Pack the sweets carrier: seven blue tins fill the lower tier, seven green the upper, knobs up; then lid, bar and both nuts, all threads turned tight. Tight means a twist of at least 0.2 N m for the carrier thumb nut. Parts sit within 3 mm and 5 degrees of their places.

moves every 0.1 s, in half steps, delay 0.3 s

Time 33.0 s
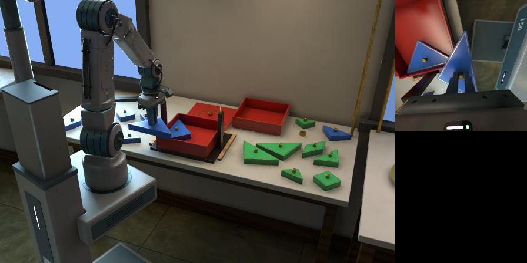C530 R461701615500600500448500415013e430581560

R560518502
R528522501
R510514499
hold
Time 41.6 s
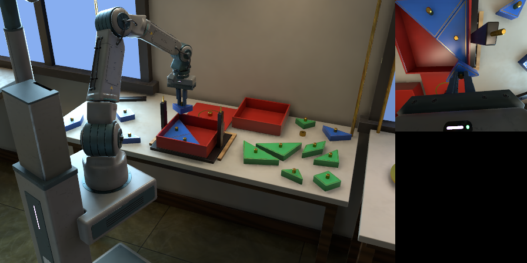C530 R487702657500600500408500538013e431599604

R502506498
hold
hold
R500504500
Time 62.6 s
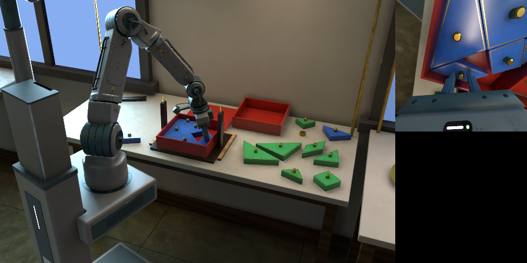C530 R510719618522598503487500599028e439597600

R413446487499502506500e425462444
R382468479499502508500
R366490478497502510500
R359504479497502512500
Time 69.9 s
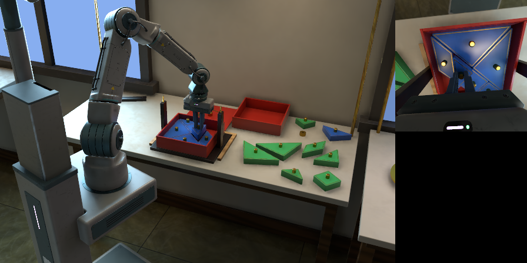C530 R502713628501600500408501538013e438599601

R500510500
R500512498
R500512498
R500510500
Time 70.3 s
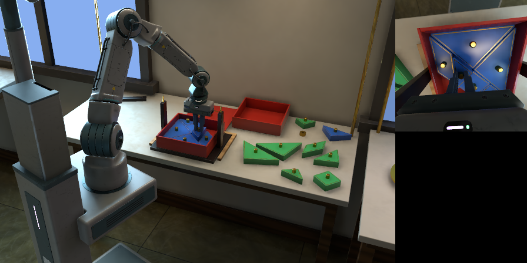C530 R502715627501600500408501538013e439599602

R500510500
R500512500
R500508500
hold
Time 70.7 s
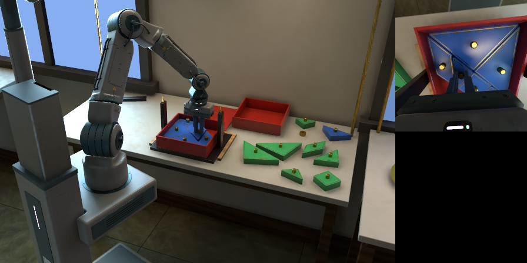C530 R502718627501600500408501538013e440600604

R500500500
hold
R500500500500500500515
hold
hold
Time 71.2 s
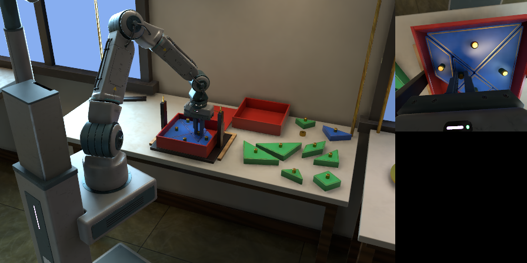C530 R502720627501600500408501538013e441601604

hold
R500478500
R498450500e478480484
R490416501e464466464
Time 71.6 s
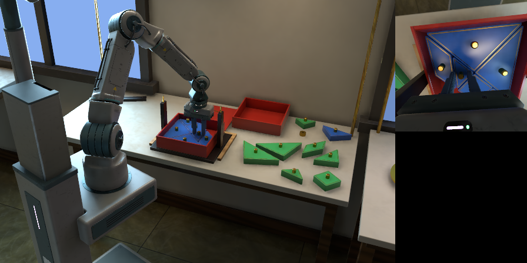C530 R502720627501600500408501538028e441601604

R477396504e456456445
R455390503e449452428
R431400505e446454418
R407422506e451458414
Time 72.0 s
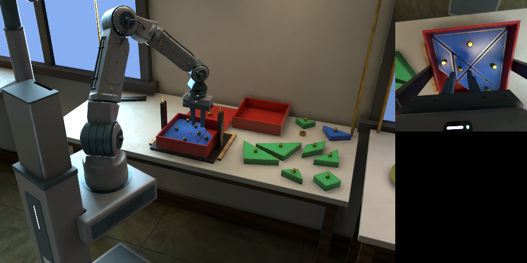C530 R501707628501600500408501538028e437597600

R389446506
R378470509498500502500
R374486509
R380498509
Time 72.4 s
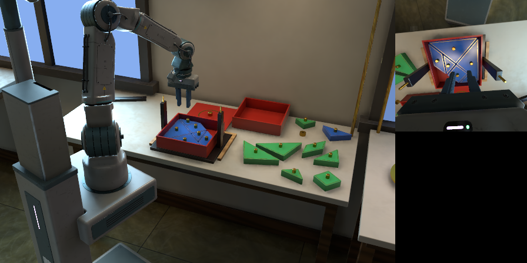C530 R485687629501600501408501538028e425587583

R395506507
R425514506
R457518504
R482512502
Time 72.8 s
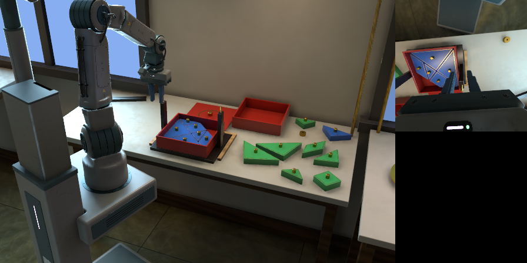C530 R458685632501600500408501538028e422582566

hold
hold
hold
B500500498
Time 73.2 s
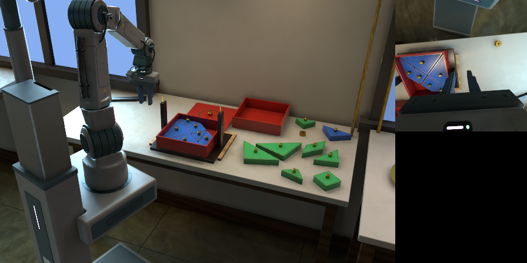C530 R450687633501600500408501538028e421581564

B500500493
B499500484
B498500475
B498500466
B498500459
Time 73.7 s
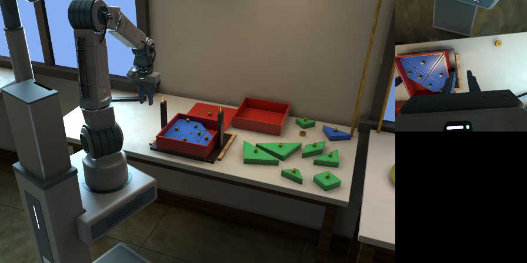C530 R451687632500600500408500539028e421581564

R502502500 B498500453
B497500447
B497500440
R500498498 B496500434
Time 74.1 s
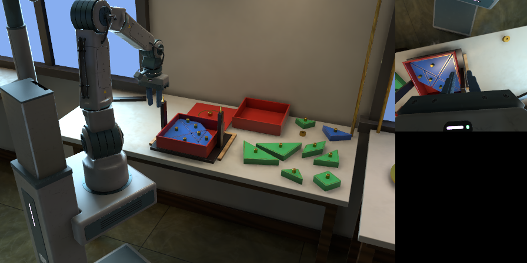C530 R461687627500600500413500549028e423581563

B496500430
R500500498 B496500426
B496500422
B495500418
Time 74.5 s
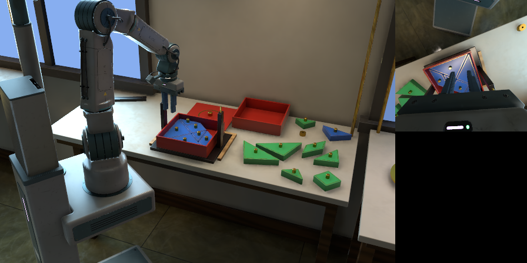C530 R476687616500600500423500564028e427581560

B495500416
B496500415
B496500416
B495501416
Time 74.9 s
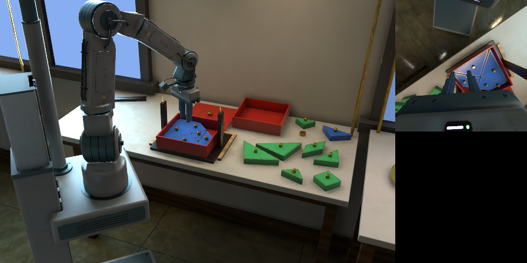C530 R492688597500600500440500580028e431581555

B495500418
B496500420
B496500423
B496500427
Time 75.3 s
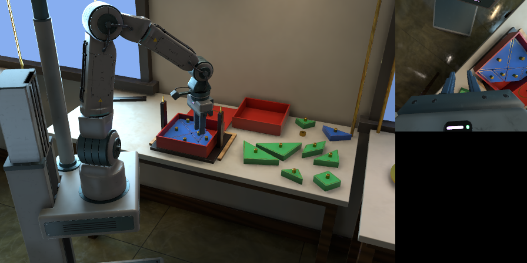C530 R503688575500600500462500593028e434581549

B496500432
B496500438
B497500443
B497500450
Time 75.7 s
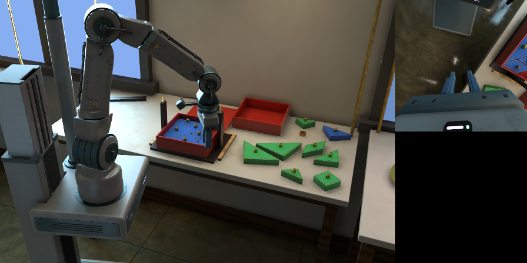C530 R509688552500600500484500599028e435581542

B497500458
B498500466
R500500502 B499500473
B499500481
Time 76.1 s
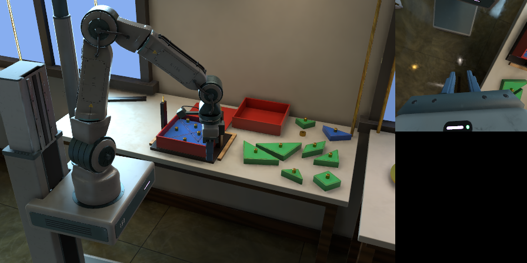C530 R509688535500600500500500600028e435581537

B499500489
B501500497
B508500503
R502500500 B518500509
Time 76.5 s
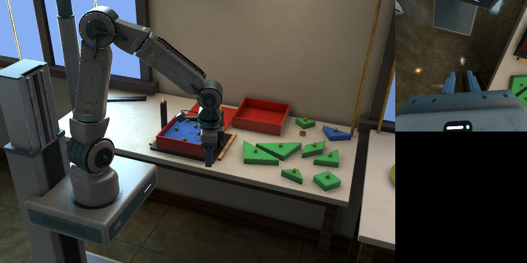C530 R509688528500600500508500600028e435581535

B529501514
B540501518
B548501520
B555501522
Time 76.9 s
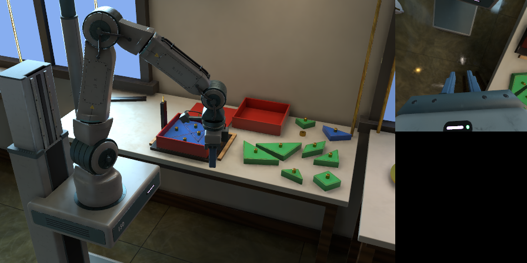C530 R513687527500600500507500600028e438581534

R500500500 B561502526
B565502527
B567502526
B567502525
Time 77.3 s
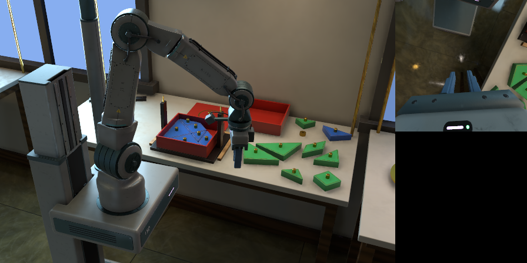C530 R534687527500600500501500600028e457581529

B565502526
B562502524
B557501522
B550501519
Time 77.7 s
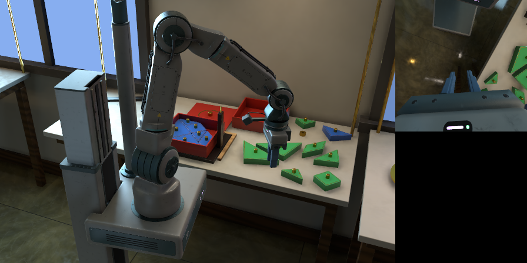C530 R561688528500600500492500600028e484581524

B541501517
B532501514
B522501508
B511500503
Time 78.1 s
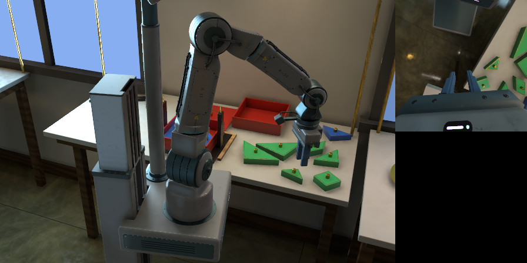C530 R584688530500600500486500599028e508581521

hold
hold
hold
hold
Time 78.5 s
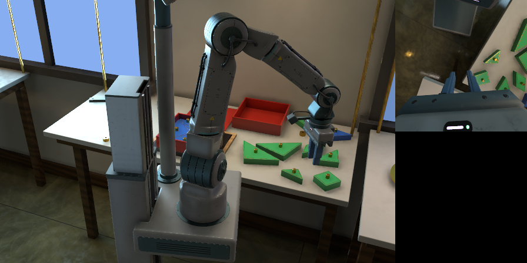C530 R591688531500600500483500599028e518581520

B502500500
B510500500
B521500500
B527500499
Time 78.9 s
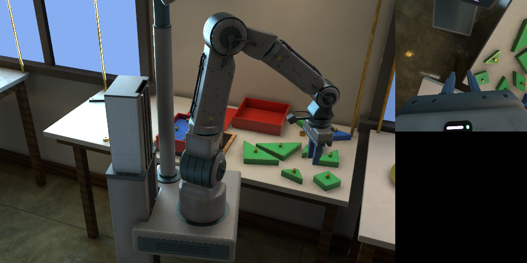C530 R591688531500600500483500599028e518581520

B522500498
hold
hold
hold
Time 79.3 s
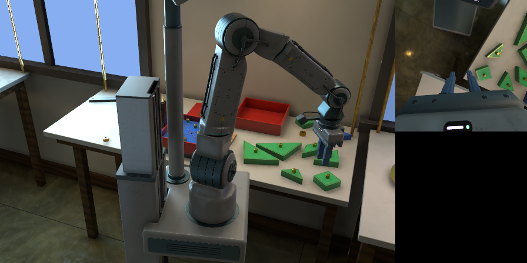C530 R600688530500600500483500599028e525581519

hold
hold
hold
R502484502 B500500500
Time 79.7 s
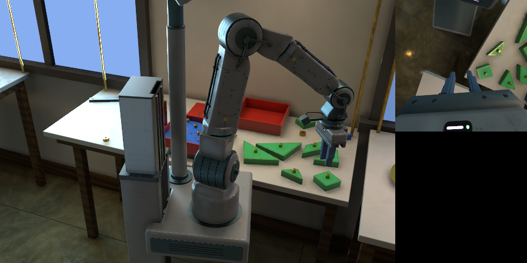C530 R601688530500600500484500599028e527581519

R505470513
R516478542500494498500
R530496576500488496500
R543514605501482492500
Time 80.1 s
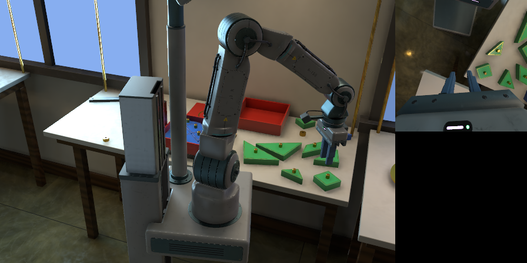C530 R601685530500600500484500599028e527581518

R548524616503478490500
R548528620505472488500
R549532622507468487500e534534578
R549532622507466487500
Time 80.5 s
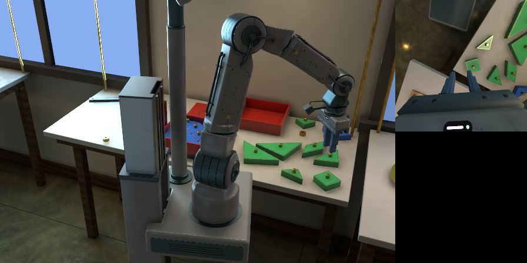C530 R608685548504600500474501596028e530583527

R549532624507464487500
R549532622509462487500
R549532622511462487500
R549532624513464487500
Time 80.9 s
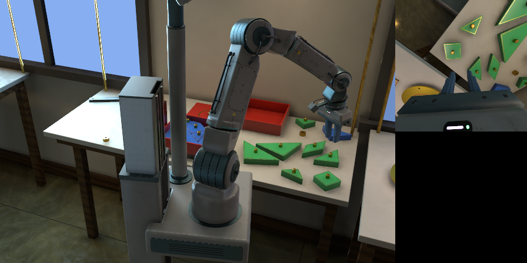C530 R619692574512599506452501588028e538590544

R549532624513464487500e547552547
R547532622513464487500e549560547
R547532624513466489500
R547532622511470491500
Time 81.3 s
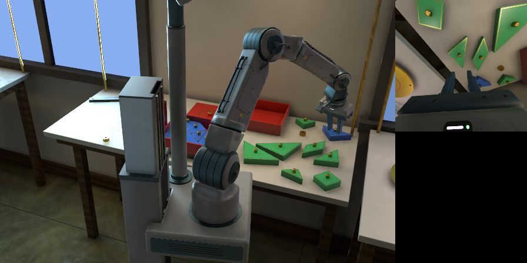C530 R630699601517597517430500571028e548600555

R548532620511472493500
R541534609511478495500
R535536588509484495500
R522534555504490496500
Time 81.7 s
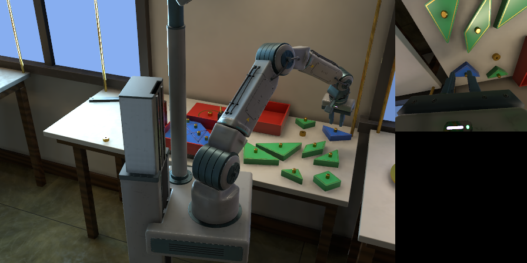C530 R640707627518594529415501552028e560615565

R511528525
R505514507
R502504502502500498500
hold
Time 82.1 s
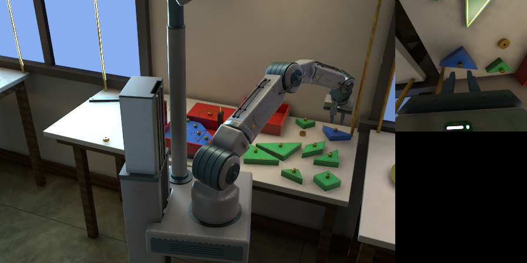C530 R647715643516593534409501542028e569633572

hold
hold
hold
R502512498
R504526498
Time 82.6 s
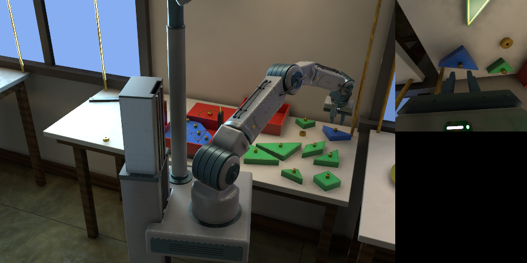C530 R647716644517592535409501542028e570635572

R504536498
R500534498
R500524498
R500514500
